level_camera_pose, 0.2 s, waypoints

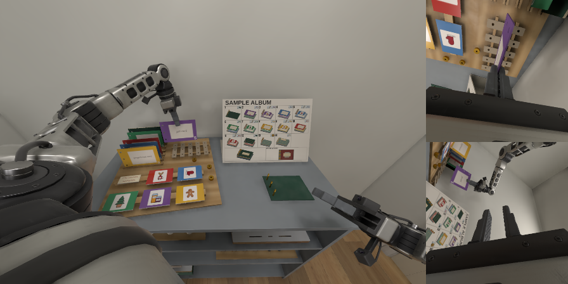R 281 330 209, -87 -30 39, -12 -63 -77, 22. L -161 320 565, 19 98 -2, -13 4 99, 1. Base. Camera 504, 0 60 80, 100 0 0
R570583302413470539488437423022 L460580391519598498487504599001 B500500500

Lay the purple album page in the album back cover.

R570582302413470538488438423022 L480573374523597491489512599000
